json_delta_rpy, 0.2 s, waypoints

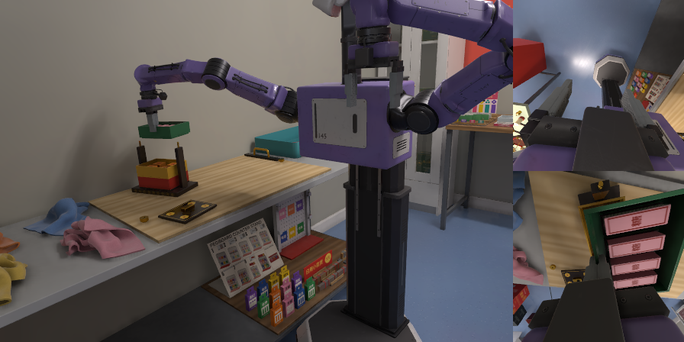R 375 -726 285, 0 0 -100, -94 -34 0, 4. L 351 239 409, 0 0 -100, 0 -100 0, 94. Base. Camera 1107 660 510, -65 -70 -28, -72 69 -8

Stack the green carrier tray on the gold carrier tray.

{"right": {"position": {"x": -1.1, "y": 1.1, "z": 2.0}, "rotation": {"roll": 0.0, "pitch": 0.2, "yaw": 0.1}, "grip": 0.00}, "left": {"position": {"x": -1.2, "y": 1.2, "z": -0.5}}, "base": {"forward": 1.0, "left": 0.0, "turn_left": 0.0}}
